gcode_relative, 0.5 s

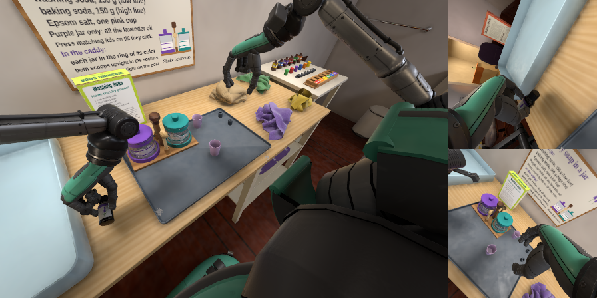R 398 -391 292, 0 0 -100, 97 26 0, 48, tips 15 15 124, 24 78 126, 6 78 125, -10 40 66, -22 39 59. L 400 36 97, -37 8 -93, -23 -97 1, 9, tips 15 -31 124, 15 -65 125, 6 -45 62, -10 -43 56, -22 -41 51. Base. Head -42 42. Camera 116 -56 495, 46 -50 -73, -66 -74 8

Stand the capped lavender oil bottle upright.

T1 G91 G1 X0.0 Y0.0 Z0.0 A0.0 B0.0 C0.0 S48.0
T2 G91 G1 X0.3 Y-0.2 Z14.2 A0.0 B0.0 C0.0 S0.0
